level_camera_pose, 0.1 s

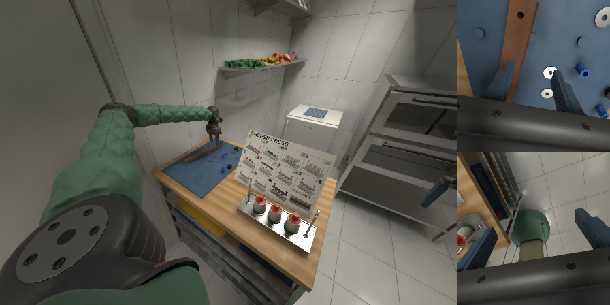R 567 341 218, 0 100 0, 74 0 -67, 110. L -103 547 922, 0 100 -1, 70 -1 -71, 52. Base. Head 42 34. Camera 1541, 0 57 82, 100 0 0
R642585304500600500574500433110 L474637480500600499570499429052 B500500500 E500500

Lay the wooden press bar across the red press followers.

R642585305 L471639488500600500567500426052
